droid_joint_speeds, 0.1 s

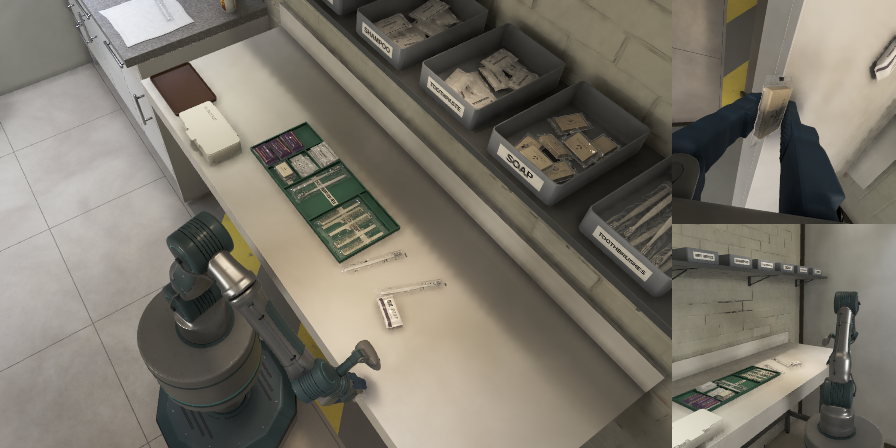R joints 76 15 114 40 51 -12, 270 -448 10, 51 0 -86, 86 1 51, 23. Torso joints 18. Base. Camera -61 -843 1422, 32 49 -81, 84 -55 0

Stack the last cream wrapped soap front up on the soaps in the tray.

[0.00, 0.00, 0.00, 0.00, 0.00, 0.00, 1.00, 0.000, 0.000, 0.000, 0.00]
